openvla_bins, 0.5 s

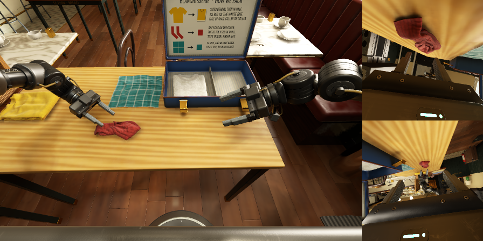R 149 -35 525, -85 28 46, -7 79 -61, 100. L -309 -9 639, 78 60 17, 43 -71 55, 56. Base. Head 0 52. Camera 559, 0 -61 -79

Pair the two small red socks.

128 128 128 128 128 128 232 121 126 124 130 118 124 131 128 128 128 128 128
